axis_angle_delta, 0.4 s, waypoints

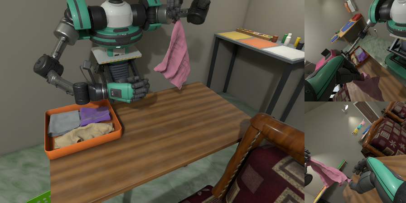R 559 -81 208, -43 90 -5, 90 43 0, 29, tips 15 25 125, 21 68 125, 4 69 125, -13 69 122, -28 72 110. L 487 102 412, -1 0 -100, 18 98 0, 0, tips 15 -43 126, 21 -51 126, 4 -51 127, -13 -47 122, -28 -48 109. Base. Camera 1140 -333 541, -73 38 -56, 46 89 1

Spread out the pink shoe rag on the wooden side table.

right position: -0.3 0.4 0.1; rotation: 0.33 -0.47 -0.82 1.9; gripper: 3.0; thumb: 0.0 0.0 0.0; index: 0.0 0.0 0.0; middle: 0.0 0.1 0.0; ring: 0.0 0.1 0.0; little: 0.0 0.1 0.0
left position: 0.0 0.0 0.0; rotation: 0.58 0.28 0.76 0.1; gripper: 0.1; thumb: 0.2 -1.5 -0.5; index: -0.1 1.0 -0.4; middle: 0.1 0.5 -0.3; ring: 0.0 0.0 0.0; little: 0.0 -0.1 0.0
base: 0.0 0.0 0.0
